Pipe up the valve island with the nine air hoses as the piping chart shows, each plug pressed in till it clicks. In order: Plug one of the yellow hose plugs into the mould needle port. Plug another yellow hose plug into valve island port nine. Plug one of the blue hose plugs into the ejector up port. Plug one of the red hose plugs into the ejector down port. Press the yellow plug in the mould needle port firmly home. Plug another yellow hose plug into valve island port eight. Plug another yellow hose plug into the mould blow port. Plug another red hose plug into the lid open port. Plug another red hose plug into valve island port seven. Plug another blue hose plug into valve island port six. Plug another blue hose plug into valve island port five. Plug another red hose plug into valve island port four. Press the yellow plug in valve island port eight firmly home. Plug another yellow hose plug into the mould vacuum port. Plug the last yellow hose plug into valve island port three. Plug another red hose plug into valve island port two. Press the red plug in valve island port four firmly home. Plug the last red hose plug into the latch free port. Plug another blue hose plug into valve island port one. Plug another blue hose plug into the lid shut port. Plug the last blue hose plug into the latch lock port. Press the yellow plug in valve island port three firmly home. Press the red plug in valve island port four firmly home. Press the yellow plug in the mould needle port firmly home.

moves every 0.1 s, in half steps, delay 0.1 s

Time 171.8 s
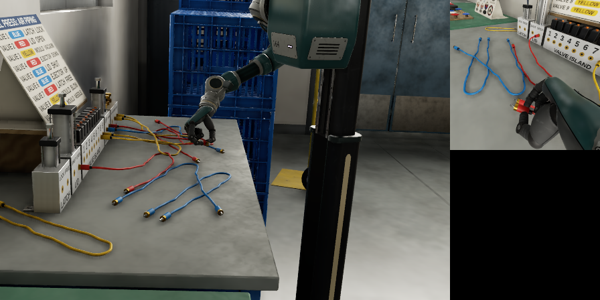C516 R487612642525585454414498448002t518534606i519557607m506545563r490543556l478541551e560538712

R397488471498574510500t502520488i504482488e558626381
R397488469498578510500t503522486i505479486e559656319
R393490467500580508500t504526482i506477482e532656283
R391492467502582508500t504527481i506476480e494630281
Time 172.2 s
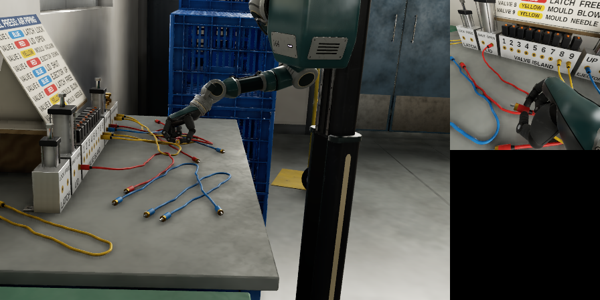C516 R468610637499585447401493490001t518535606i519557607m506545563r490543556l478542551e569560691

R389492467504582508500e462598296
R395492469504578508500e443570311
R427492477504554506500e451540361
R469496488502526502500e475516431
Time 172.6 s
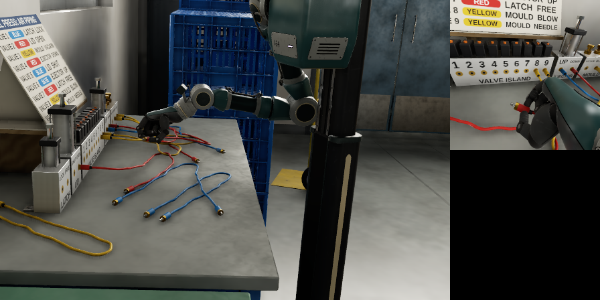C516 R442608631464584459413486548001t518536606i519557607m506545563r490543556l478542551e563581651

hold
Rt503522485i505478484l500500499
R502500498t502518489i504481488m500500498r500501498
R500500496502500500500t501514492i503485491l500501498
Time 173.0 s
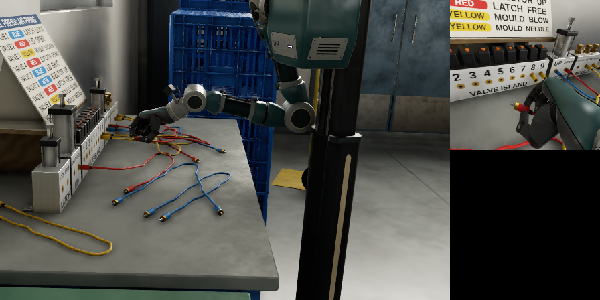C516 R438607630459583464420485558001t518536606i519557608m506545563r490543556l478542551e560583642

Rt501512493i503487492m500500499l500500499
R502500498
hold
Rm500500501r500500501l501500501
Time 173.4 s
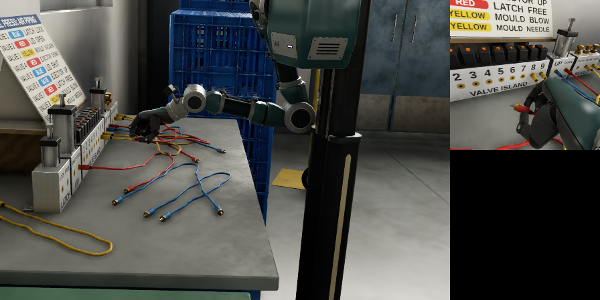C516 R438608630459584464420485557002t518535606i518557608m506545561r490544554l478542549e560583642

hold
R504498500
hold
hold
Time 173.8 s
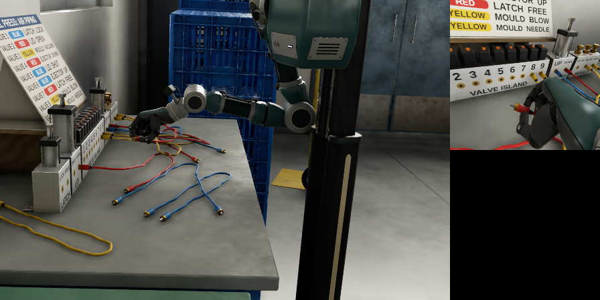C516 R438608630459584464420485557002t518535606i518557608m506545562r490544555l478542550e560583642

R500500498
hold
hold
hold
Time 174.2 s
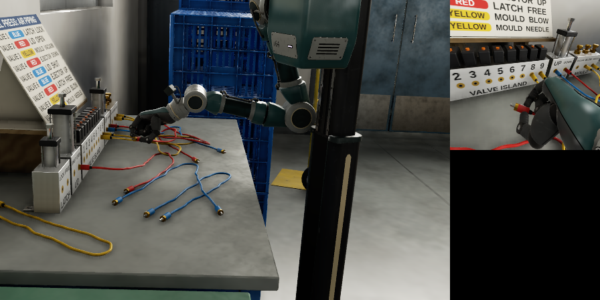C516 R438608630459584464420485557002t518535606i518557608m506545562r490544555l478542550e560583642

hold
Re497500522
Re492498552
Re487496573
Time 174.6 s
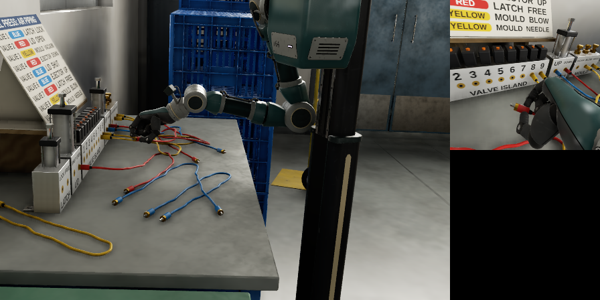C516 R438608630459584464420485557002t518535606i518557608m506545562r490544555l478542550e560583643

R500498500e482494579
Re478490579
Re476488579
R498500500502506500500e475492553
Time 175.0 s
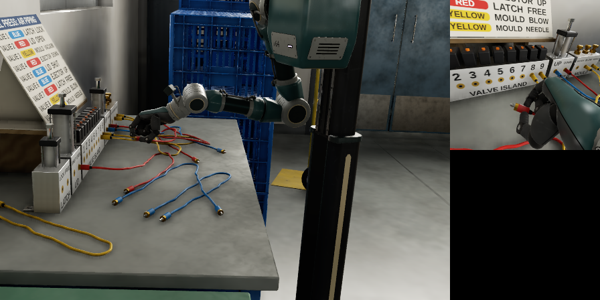C516 R438608630459584464420485557002t518535606i518557608m506545562r490544555l478542550e557582657

R492502504504516500500e475502517
R484504505506526500500e473510487
R478504507510534500500e461516478
R473504511512540501500e449518476
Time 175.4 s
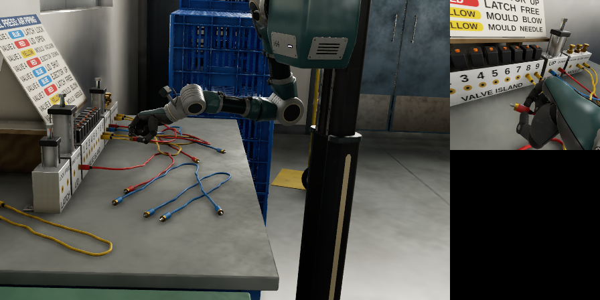C516 R436608632455585472427483566002t518535606i518557608m506545562r490544555l478542550e553582663

R471506513512542501500t502515492i503486491m500500501r500499500e439518477
R471506513512544499500t503518490i504483489e429514477
R471506511512544497500t503519488i504482487e421510478
R471504511512544497500t503518490i504483489e413506480
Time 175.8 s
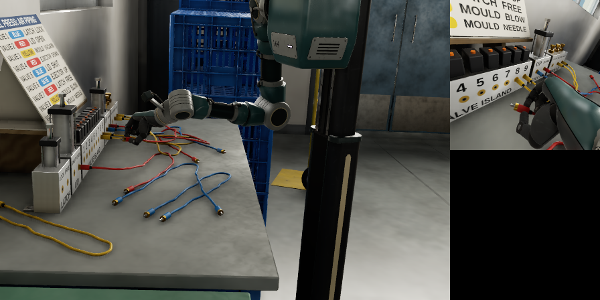C516 R430610635450586493449477583001t518535606i519557608m506545563r490543556l478542550e541585658

R471506511510544496500t503520488i505481487e409504480
R471504511510544496500t503523485i505479484e407498480
R471504511510544494500t504525483i506477482e409494472
R473502511510542494500t504527481i506476480e424494458
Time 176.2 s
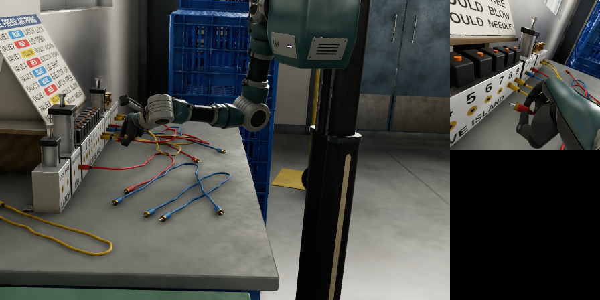C516 R424611639453587514476471593001t518535606i519557607m506545563r490543556l478542550e524586654

R478504509508536494500t504526482i506476481
R484502505506530494500t503522485i505479484m500500499r499501499
R488502505504524494500t502518489i504482488m500500498l500500499
R494500502502516496500t502514492i503486491
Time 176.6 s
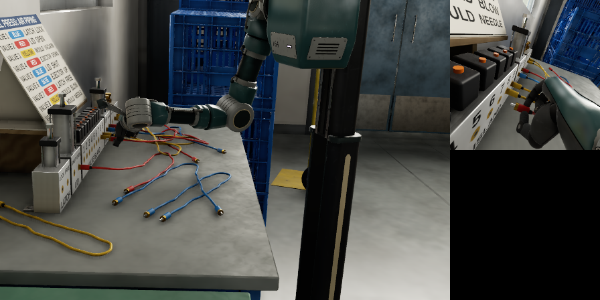C516 R419612641461587529497467594001t518535606i518557608m506545562r490543555l478542550e511585646

Rt502512493i503487492
Rm500500501l500500501
hold
hold
hold
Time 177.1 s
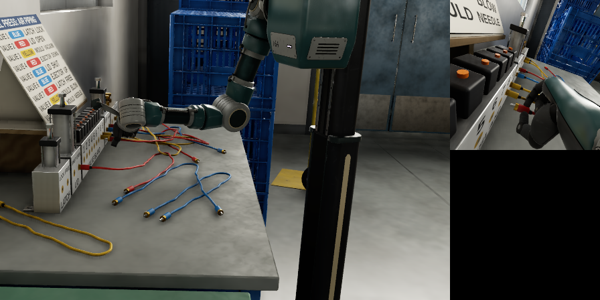C516 R419612642464588532501466594002t518535606i518557608m506545562r489544555l477542550e508584643

R492502500500502498500
R484504499502502494500r500500501
R478504499502502494500
R482502497500502496500
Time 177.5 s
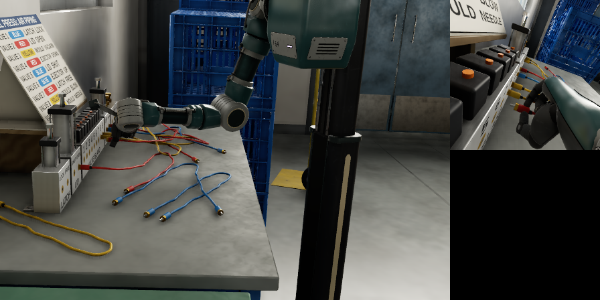C516 R417613642465588533501466594002t518535606i518557608m506546562r489544555l477542550e506584642

R486500497
R488498497
R490498498
R490496498
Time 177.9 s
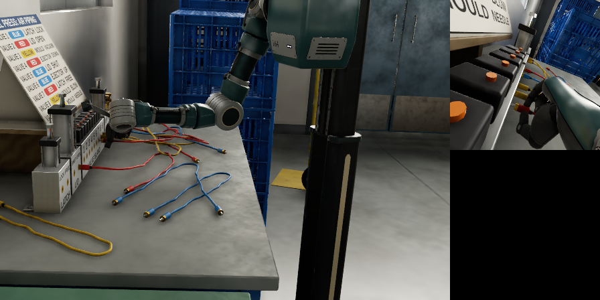C516 R414613642468589533502466594002t518535606i518557608m506546562r489544556l477542551e503582640

Rt502516492i503485491
Rt503518490i504483489
Rt504521487i505480486
Rt504523485i505478484
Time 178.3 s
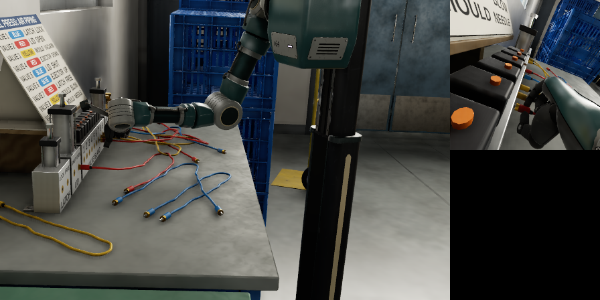C516 R413613642467589533502466594001t517535605i519557608m506546562r489544556l477542551e502582640

Rt505525483i506476481
Rt505526482i506475480
R494498498
R490498496
R486496493
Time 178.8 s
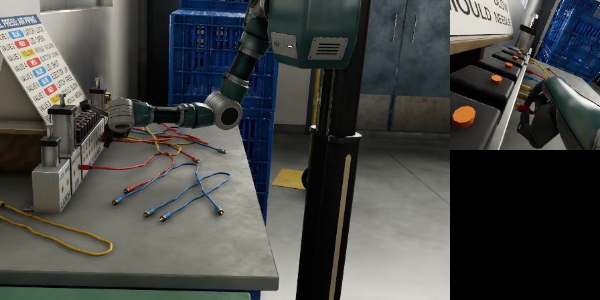C516 R413613642467589533502466594001t517536605i518557608m506546562r489544556l477542551e502582640

R482496491
R478496491
R476496491
R476496493
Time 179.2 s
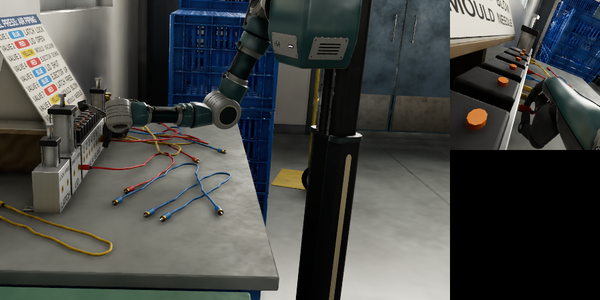C516 R411613641468589533502466594000t516536605i518558608m506546562r489544556l477542551e500581639

R482496493
R484496493
R492498496
R500498498
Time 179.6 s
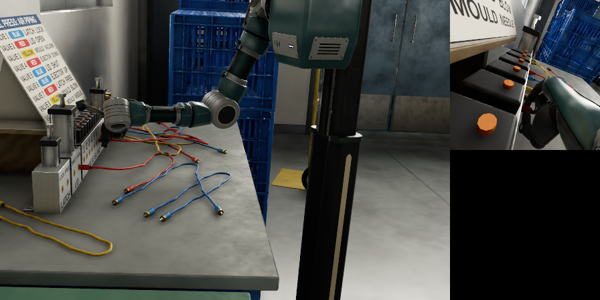C516 R411613641468589533502466594000t514537605i518558608m506546562r489544556l477542551e499581638

R502498498
hold
hold
hold
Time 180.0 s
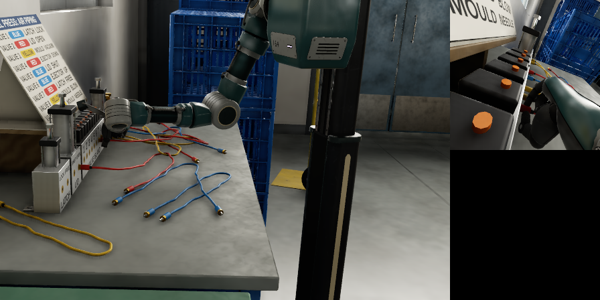C516 R411613641467589533502466594000t515537605i518558608m506546562r489544556l477542551e500582639

hold
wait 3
Rt503514492i503485491
R500496496t499500500i500499500
Rt500499500i500501500
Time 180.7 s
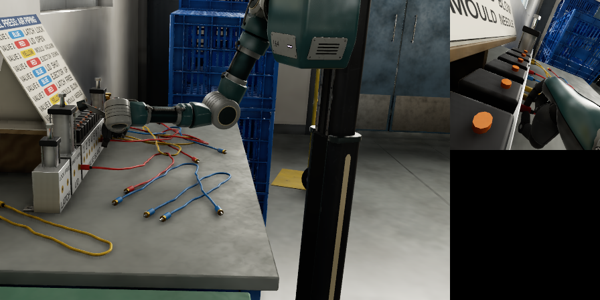C516 R411613641467589533502466594000t515536605i518558608m506546562r489544556l477542551e500581639

R504492496t500498500i500501500
R514474491500498500500t501498499i500501499
R531456487498494500500t500497500i500501499
R556454497488476499500t501493502i499506499m500499504r500498503l500500502e556518553
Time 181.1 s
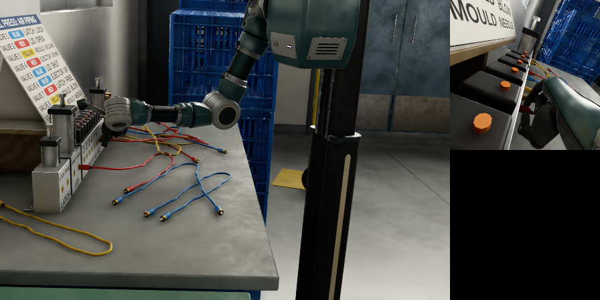C516 R411611641467589533501466594004t515534605i518561608m506546562r489544556l477542551e501582639

R575464516478456499500t501494501m500499506r500499503l500499504e594520597
R589478532470438497500t502496501r500499505l501497506e624510632
R592488542466428494500i500501500m500500506r501497505l502496504e637488653
R594498545466420490500m500500506l501498504e638456671
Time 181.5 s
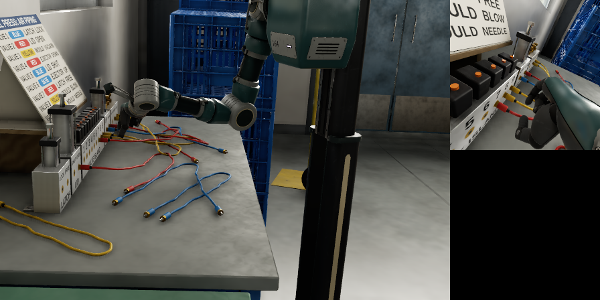C516 R424604641463592511476479595012t516528606i517566607m506544567r489542559l477541554e518585655

R596500545471416487500m500499505r500498503l501499503e630418680
R596500543479416487500m500499503r500500502e616382680
R596502543483416487500r500500502e605362655
R598504541487414487500m500500501l500501501e599362617
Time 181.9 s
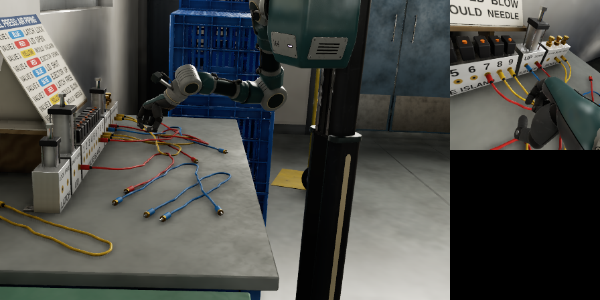C516 R444604649475593474428500569012t517528606i517566607m506544573r490540564l479538559e544571689

R598506543490412490500r500501502e584362588
R588504540492422494500r500501501e557372569
R572504537496436498500e529388555
R561506531496444500500e510406543
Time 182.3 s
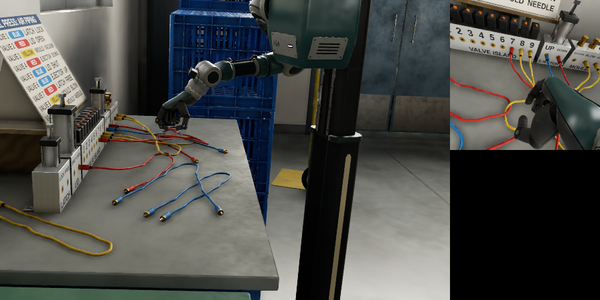C516 R465605656502592460402510517012t517528606i517566608m506543574r490540566l478539560e560544708

R559508527498448500500e517442519
R559508527498448502500e532484492
R563510525496446506500e545506478
R565510523494444508500e541518472
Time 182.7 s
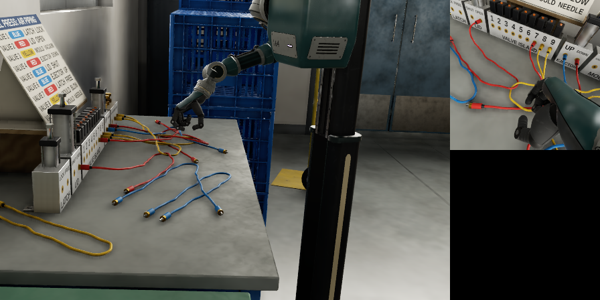C516 R477606662516591463402510481012t517528606i517566608m506543574r490540566l478539560e565532712

R569512525494440508500e540538460
R567516525492440508500e534556452
R555526519492450508500e520558455
R537534512494466504500e506550466
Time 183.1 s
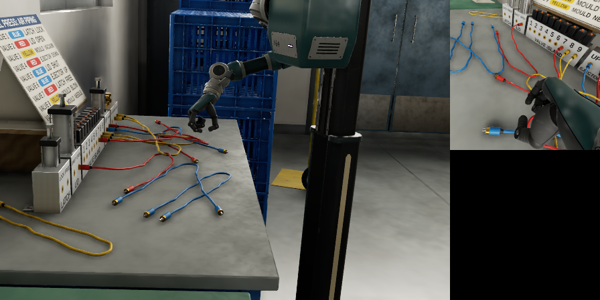C516 R491609668525591467417503445012t517528606i517566608m506543574r490540566l478539560e574538704

R518526503e497532482
R504512500500494498500
hold
hold
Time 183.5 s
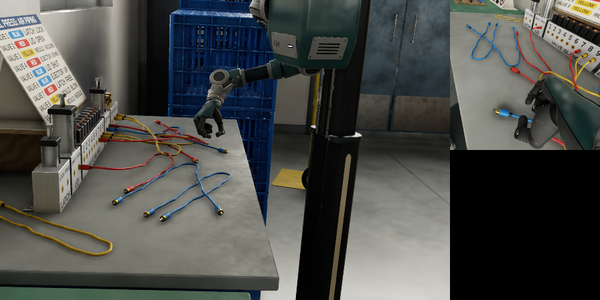C516 R496613670528591468426499433012t517528606i517566608m506543574r490540566l478539560e575545700

hold
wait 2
R496498496
hold
hold
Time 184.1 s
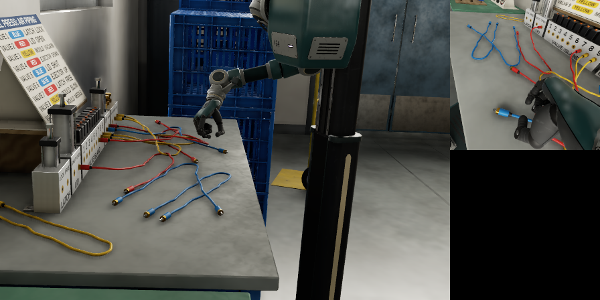C516 R496613670529590468426500432012t517528606i517566608m506543574r490540566l478539560e575545700

hold
R508510490500496500500e505518484
R519518481500492500500e512532469
R527526473500490500500e516540457
R529528473502488500500e514536459
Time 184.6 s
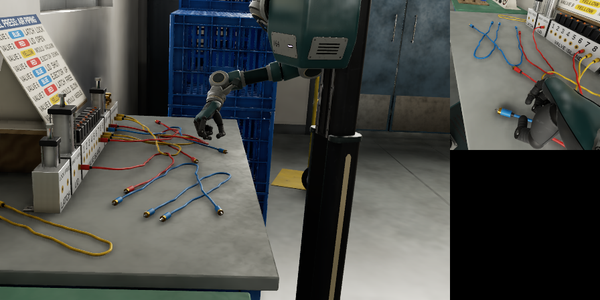C516 R497615668529590469428500431012t517528606i517566608m506543574r490540566l478539560e576548697

R525532477502490500500e508526468
R517532483
R508530490500498500500
R502526494500498500500
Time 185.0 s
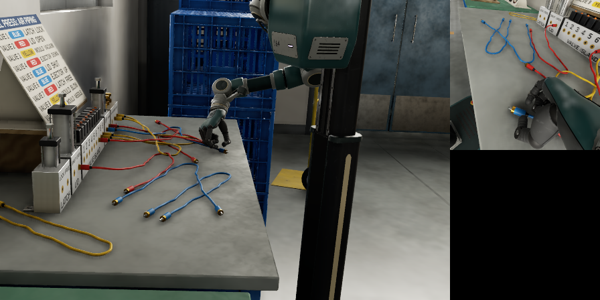C516 R502620664531591471432500426012t517528606i517566608m506543574r490540566l478539560e578553690

R500516496
hold
hold
hold
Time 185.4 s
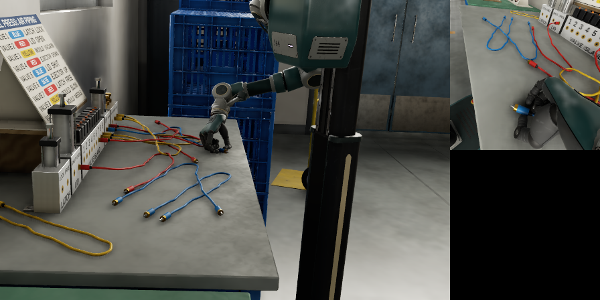C516 R503624664531591472433500426012t518528606i518566607m506543574r490540566l478539560e577554690

hold
hold
Rt499499501
hold
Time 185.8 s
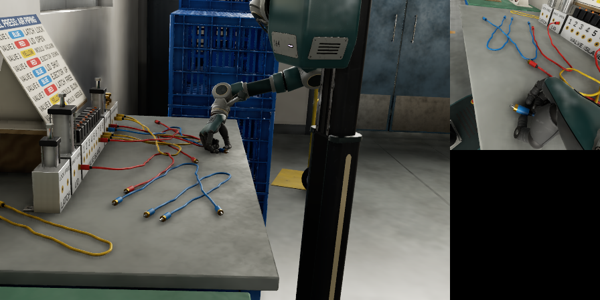C516 R503624664531591472433500426012t518528606i518566607m506543574r490540566l478539560e577554690

Rt499502501i500498501
Rt499505501i500496501
Ri500495500
Rt500504500i501495500
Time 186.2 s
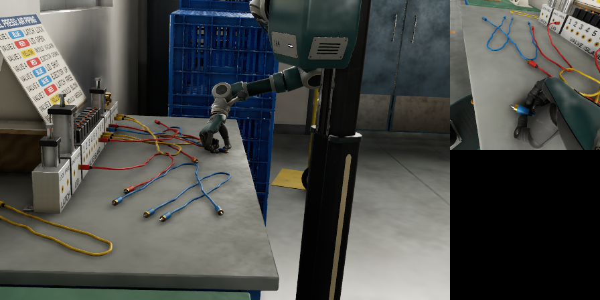C516 R503624663531591472433500426010t518529606i518565608m506543574r490540566l478539560e577554690

Ri501495500
R500504498i501495500
Rt499502500i500495500
Rt499501499i500497499
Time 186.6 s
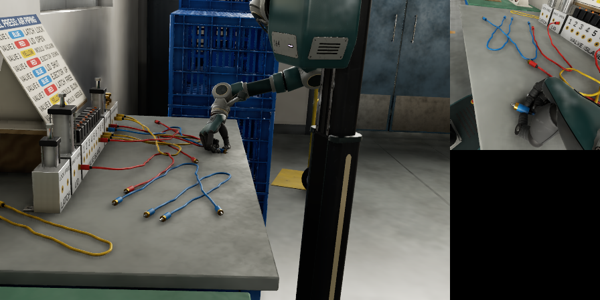C516 R503624664531591472433500426004t518532606i519559608m506543574r490540566l478539560e577554690

Rt500506497i501493497m500500497r500500497l500500498
Rt501511495i502490494l501500497
Ri502490495m500500497
R500494500m500500497r500500497l501501497
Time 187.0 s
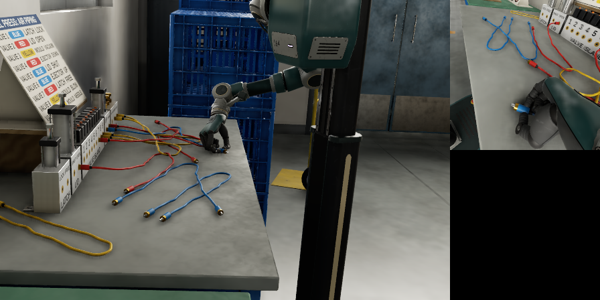C516 R503624663531591472433499426002t518533605i519557607m506544572r490540564l479539558e577554690

R500484500m500500497
R496470500496500496500t500508496i501492496m500500497r500500497l500500498
R494462502492500492500t500505498i501494498m500500497r500500497l500500498
R492456504491500488500t500504498i501495498m500500497l500500498
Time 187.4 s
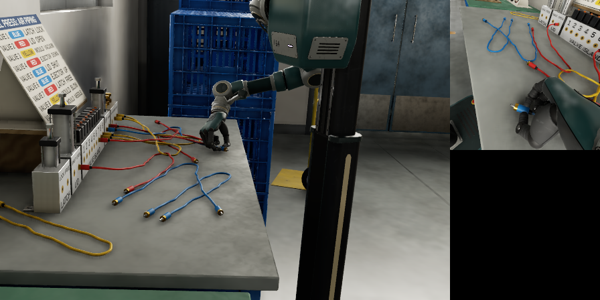C516 R503621664532590471433500426001t518534606i519557607m507544569r490540561l479540555e578553691

R494458504491500488500m500500497r500501497l500501498
R496470502m500500497l500501498
Ri500494497
Rm500501498r499501499
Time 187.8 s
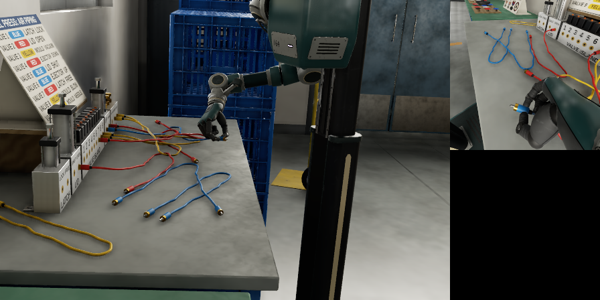C516 R502614665538586466433500426002t518534606i519558608m507544565r491541558l479541553e575551694

hold
hold
Rr500501499l500501499
hold
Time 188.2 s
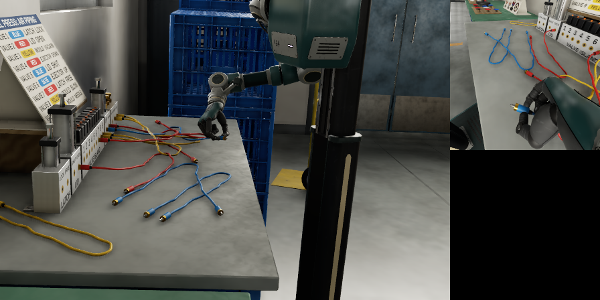C516 R502613665538586466433500426002t518534606i518557608m507545563r490542557l478541552e575551695

B498508500
B496523500
B493540500
R504496490 B492551500
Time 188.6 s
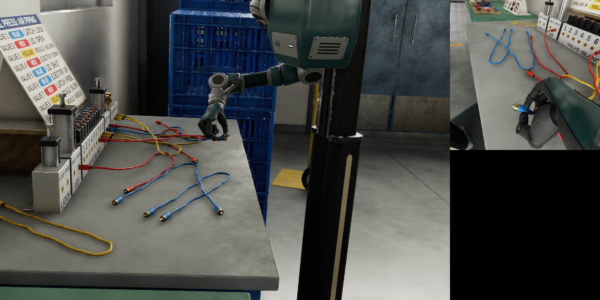C516 R503614663538586465433500426002t518534606i518557608m507545563r490542556l478542551e577551692

B491554500
B492547500
B494532500
B498513500
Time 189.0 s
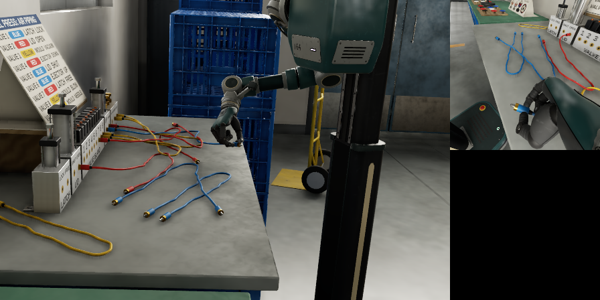C516 R515613644538586466433500426002t518534606i518557608m507545563r490542556l478542551e588551674

hold
hold
hold
hold
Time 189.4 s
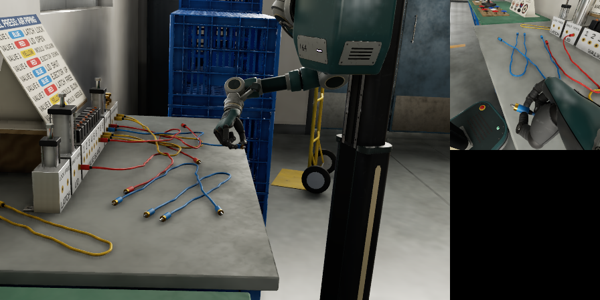C516 R515613642538586466433500426002t518534606i518557608m507545563r490542556l478542551e589551672

hold
hold
hold
hold
